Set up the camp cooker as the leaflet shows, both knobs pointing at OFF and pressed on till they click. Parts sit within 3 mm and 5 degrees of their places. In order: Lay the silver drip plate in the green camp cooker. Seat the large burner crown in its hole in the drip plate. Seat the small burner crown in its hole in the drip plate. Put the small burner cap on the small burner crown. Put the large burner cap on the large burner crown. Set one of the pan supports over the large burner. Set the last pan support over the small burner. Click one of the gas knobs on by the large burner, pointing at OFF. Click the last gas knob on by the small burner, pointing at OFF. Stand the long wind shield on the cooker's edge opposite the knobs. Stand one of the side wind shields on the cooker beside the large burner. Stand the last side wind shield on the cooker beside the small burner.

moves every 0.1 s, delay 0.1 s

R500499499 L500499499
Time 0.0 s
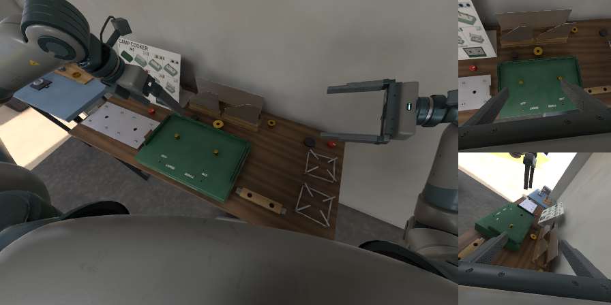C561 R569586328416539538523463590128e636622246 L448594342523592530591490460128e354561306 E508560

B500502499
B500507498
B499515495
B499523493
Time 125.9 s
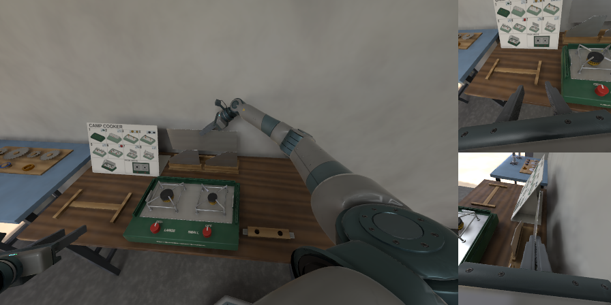C541 R461621433422562507509500600002e567588362 L372635306486564575598500519052e343583180 E468540

R498437460500499500500
R497449456
R497463453
R497481449
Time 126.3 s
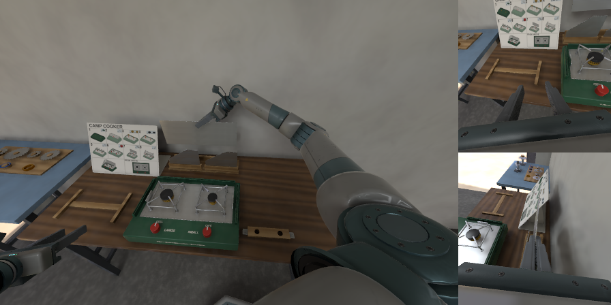C541 R459605421422563507509500600002e575582362 L372635306486564575598500519052e343583180 E468540

R496495446500499500500
R496507447
R496514450
R496521449499499499500
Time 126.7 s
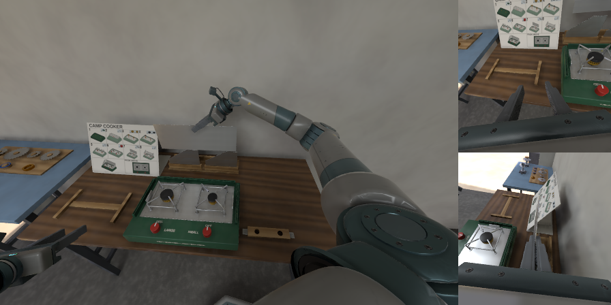C541 R458605405422563507509499600002e582584359 L372635306486564575598500519052e343583180 E468540

R496525447
R496529442
R496530442
R497531452
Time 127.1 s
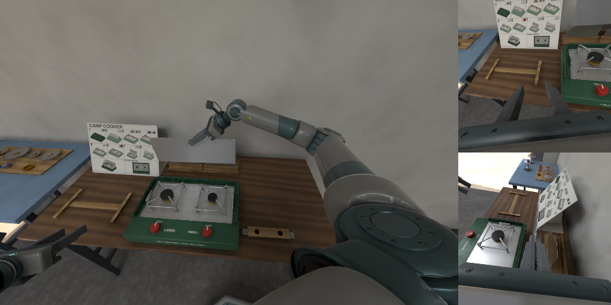C541 R456614388423563507509500600002e587588356 L372635306486564575598500519052e343583181 E468540

R499529466e504510495
R500521481e501507497
R500511491500500499500
hold
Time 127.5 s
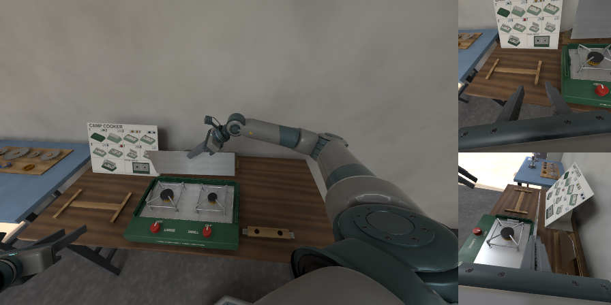C541 R455622380423564506508500600002e589590355 L372635306486564575598500519052e343583181 E468540

hold
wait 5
R501499500
hold
hold
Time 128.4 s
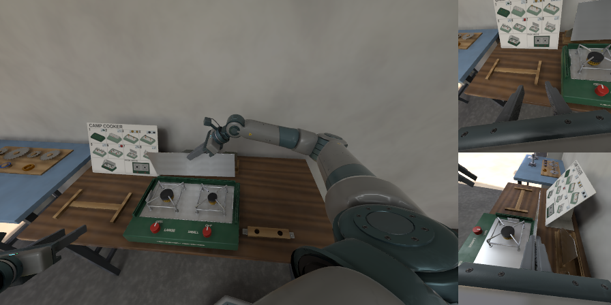C541 R455622380424564506508500600002e589590355 L372635306486564575598500519052e343583181 E468540

hold
R501505499
R501512499
R501515499
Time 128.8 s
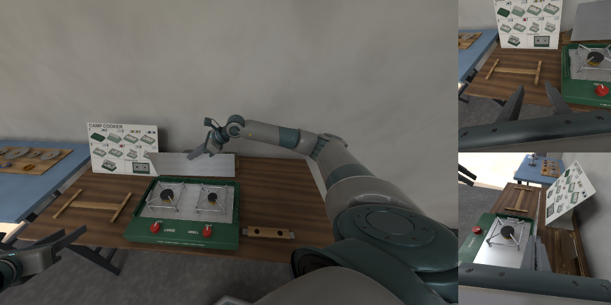C541 R455624380424564506508500600002e589591355 L372635306486564575598500519052e343583181 E468540

R501514499
R500510499
R499507499
R498505499500500501500
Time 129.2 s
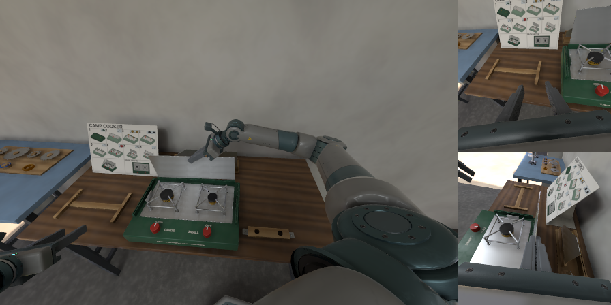C541 R455628380424564506508500600002e588593354 L372635306486564575598500519052e343583181 E468540

R497503499
R499503499500500502500
R500503499
R502505499500500503500
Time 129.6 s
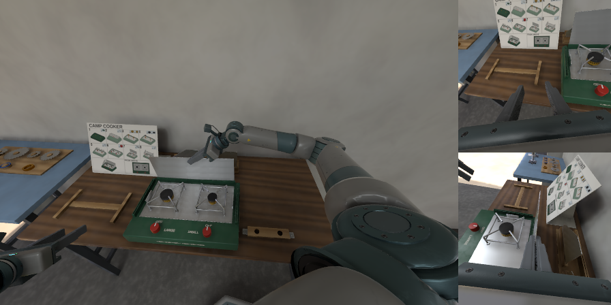C541 R455630380423564506508500600002e588594354 L372635306486564575598500519052e343583181 E468540

R502505499500500503500
hold
hold
hold
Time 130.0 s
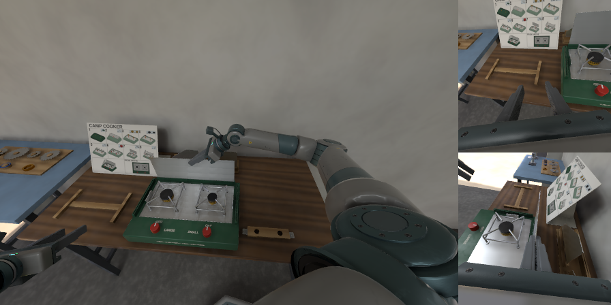C541 R455631380422562506508500600002e589595353 L372635306486564575598500519052e343583181 E468540

hold
R500501497501500501500
R501503495502500501500
R501506495
R501507496
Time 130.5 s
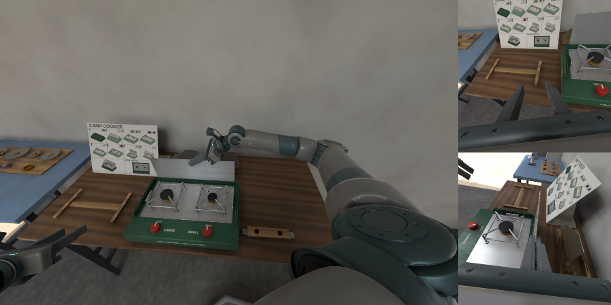C541 R456633380422562508509499600002e590596352 L372635306486564575598500519052e343583181 E468540

hold
R500503497
hold
hold
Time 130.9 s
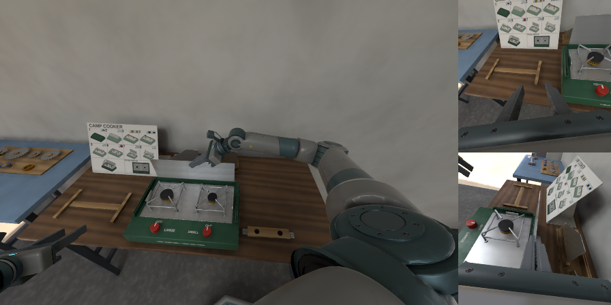C541 R456634379422562508509498600002e590597352 L372635306486564575598500519052e343583181 E468540

hold
R500500498499500500518 L502490504498504500500
R501498498 L504479510495509500500
R506491498 L506467517492515500500
R513481498 L508459521490519499500
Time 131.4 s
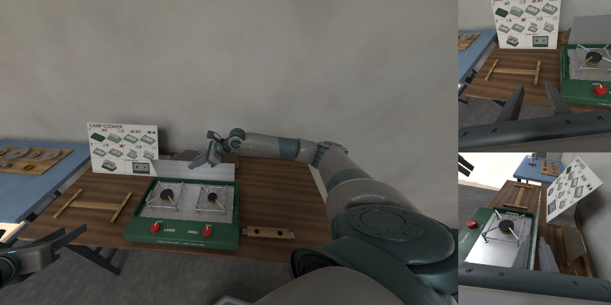C541 R456634379422562508509498600020e591596352 L373632308489567574599501514052e342580184 E468540

R521470498 L509453523489521499500
R525463498 L510450524488522500500
R522459497 L510449524488522501500
R517459498499500498500 L510451523488522501500
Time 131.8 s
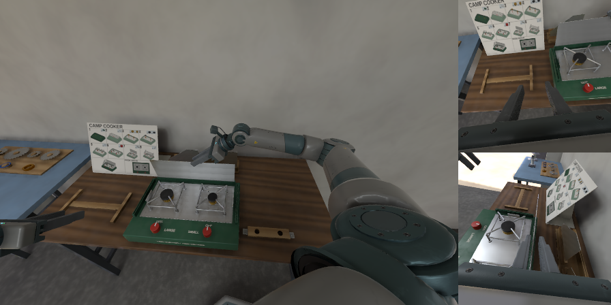C541 R461625379422562508509499600020e597591351 L375619315504575566600501492052e339572194 E468540

R510461498 L509457519490520501500e497475544
R505464498498499497500 L508464515492516501500
R502474498 L505476509495511501500
hold
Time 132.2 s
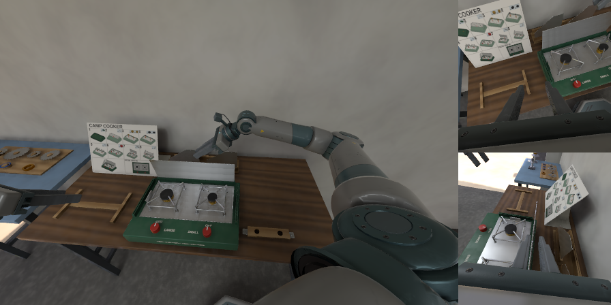C541 R464613378423564506508500600020e597585352 L377605322516582554596500471052e339565206 E468540

hold
hold
L501498499500500500500
hold
